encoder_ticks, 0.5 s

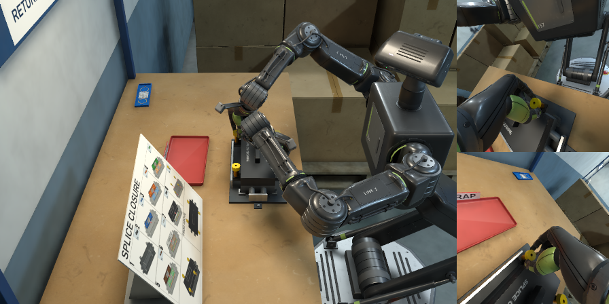R joints 124 7 -119 80 100 -98 127, 525 -89 93, -1 0 -100, 41 -91 -1, 11, tips 15 29 125, 15 66 126, 7 43 74, -10 40 66, -22 39 60. L joints 95 35 -76 94 129 -90 -62, 392 80 93, 0 1 -100, 61 79 1, 11, tips 15 -28 125, 15 -65 126, 7 -43 74, -10 -40 66, -21 -40 59. Torso joints 241. Base. Camera 490 1133 996, 4 -78 -63, -100 -3 -2
3462,2125,691,2957,3182,931,3489,11,15,29,125,15,66,126,7,43,74,-10,40,66,-22,39,60,3127,2447,1181,3118,3512,1019,1341,11,15,-28,125,15,-65,126,7,-43,74,-10,-40,66,-21,-40,59,241,0,0,2048

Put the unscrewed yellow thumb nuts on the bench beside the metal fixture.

3491,2308,720,3188,3005,1206,3107,0,16,44,120,17,52,121,7,44,69,-10,40,60,-20,40,54,3222,2595,1088,3348,3318,1314,1912,0,17,-43,120,17,-50,121,7,-43,69,-10,-40,61,-21,-40,56,241,0,0,2048
